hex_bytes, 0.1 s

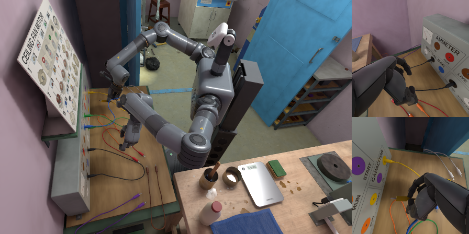R -270 851 828, -34 78 -52, 1 55 83, 0, tips 16 36 107, 24 51 109, 6 44 68, -13 41 60. L -132 779 513, -47 88 10, -22 -22 95, 18, tips 17 -22 108, 26 -70 109, 6 -44 75, -13 -40 67. Base. Camera 951, 12 74 66, 99 -16 0

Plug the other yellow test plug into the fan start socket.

80B7FB8A29158058AAFFF800800800800800800800800800800800800800800800800800800CF8800800800800800800800800800800800800800800800
